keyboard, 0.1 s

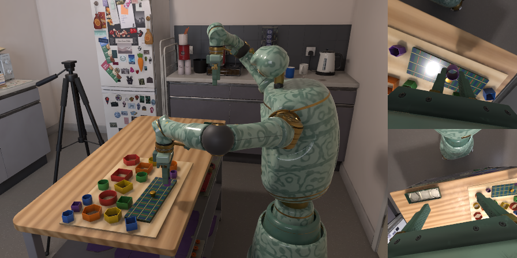R 101 302 1408, 0 100 0, -19 0 -98, 110. L -114 596 1017, -1 100 0, -7 0 -100, 28. Base. Camera 695, -1 36 93, 100 2 0

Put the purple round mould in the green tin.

L> d6 f2 w16 q1 x5
